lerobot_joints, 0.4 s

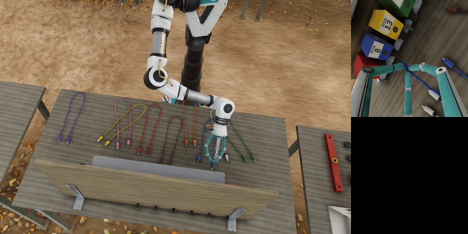R joints 64 22 -103 89 19 -81 -68, 696 -87 95, 65 -29 -71, -65 28 -71, 12, tips 0 -23 199, 8 -1 197, -7 0 197. Torso joints 505. Base. Camera 1186 -473 1426, -50 16 -85, 23 97 5
{"j1.pos": 63.6, "j2.pos": 21.7, "j3.pos": -103.4, "j4.pos": 89.4, "j5.pos": 18.7, "j6.pos": -81.5, "j7.pos": -68.1, "grip.pos": 7, "thumb_x.pos": 0.0, "thumb_y.pos": -22.9, "thumb_z.pos": 199.2, "index_x.pos": 7.6, "index_y.pos": -0.6, "index_z.pos": 196.8, "middle_x.pos": -7.3, "middle_y.pos": -0.4, "middle_z.pos": 196.8, "t1.pos": 505.0, "forward.pos": 0.0, "left.pos": 0.0, "turn_left.pos": 0.0}

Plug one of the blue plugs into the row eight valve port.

{"j1.pos": 66.0, "j2.pos": 21.3, "j3.pos": -102.7, "j4.pos": 80.9, "j5.pos": 20.7, "j6.pos": -71.4, "j7.pos": -74.7, "grip.pos": 10, "thumb_x.pos": 0.0, "thumb_y.pos": -22.8, "thumb_z.pos": 199.2, "index_x.pos": -10.5, "index_y.pos": -2.1, "index_z.pos": 190.3, "middle_x.pos": 10.6, "middle_y.pos": -2.7, "middle_z.pos": 189.7, "t1.pos": 504.9, "forward.pos": -0.1, "left.pos": 0.2, "turn_left.pos": 0.0}
